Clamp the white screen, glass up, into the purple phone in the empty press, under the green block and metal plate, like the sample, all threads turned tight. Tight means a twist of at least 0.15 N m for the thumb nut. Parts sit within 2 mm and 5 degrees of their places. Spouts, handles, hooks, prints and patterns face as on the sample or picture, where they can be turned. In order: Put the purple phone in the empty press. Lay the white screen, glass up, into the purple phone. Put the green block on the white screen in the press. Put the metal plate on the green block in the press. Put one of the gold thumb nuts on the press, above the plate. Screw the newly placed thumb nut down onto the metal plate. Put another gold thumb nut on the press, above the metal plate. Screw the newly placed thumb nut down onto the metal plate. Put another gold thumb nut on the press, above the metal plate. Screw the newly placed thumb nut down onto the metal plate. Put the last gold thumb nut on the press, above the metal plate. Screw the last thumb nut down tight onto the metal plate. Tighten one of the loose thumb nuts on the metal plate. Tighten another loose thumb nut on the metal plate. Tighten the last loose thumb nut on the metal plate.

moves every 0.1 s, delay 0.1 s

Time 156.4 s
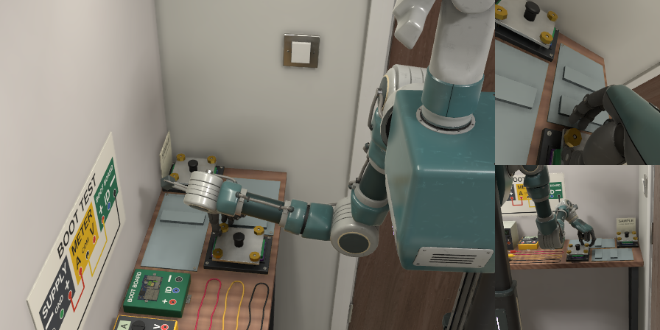C538 R486765532499600503536498593031t515524625i524570626m506570626r490540563l479539559e556727488

R501500499500448500500r500500502
R500500498499448500500r500500502e547485549
R500499498499448500500
R501498499500448501500
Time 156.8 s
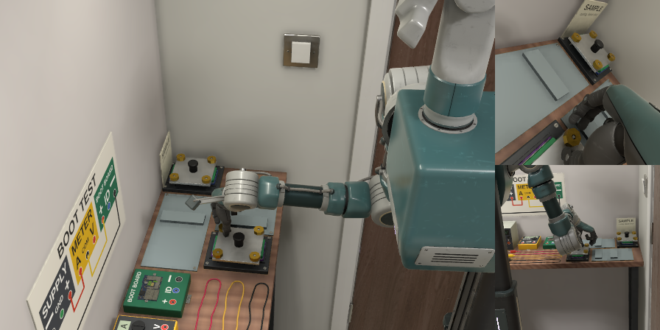C538 R486765531499600502464497593031t515524625i524570626m506570626r490540566l479540559e578724505

R501499499500448501500e531459562
R501499499500447501500
R500499500499447500500
R500499499499449500500
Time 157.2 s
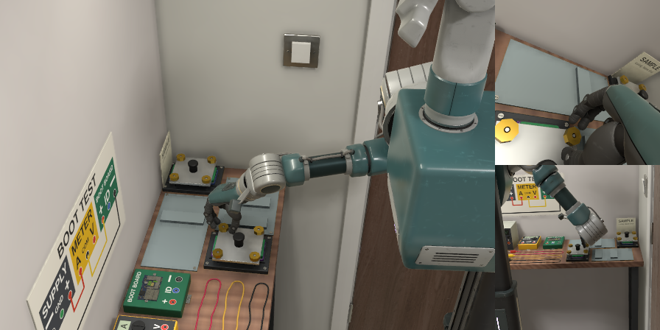C538 R486765531498600502410498544031t515524625i524570626m506570626r490540566l479540559e591709529

R500499499499456500500
R500498499499462501500
R500498500499466500500
R500498502500471500500
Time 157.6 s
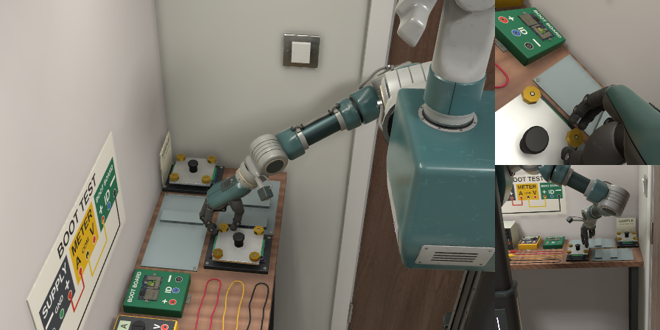C538 R486765530499600500401499485031t515524625i524570626m506570626r490540566l479540559e584685552

R500498504500475500500
R500499502500477501500
R500498500500477501500
R501498498499481500500e500512496
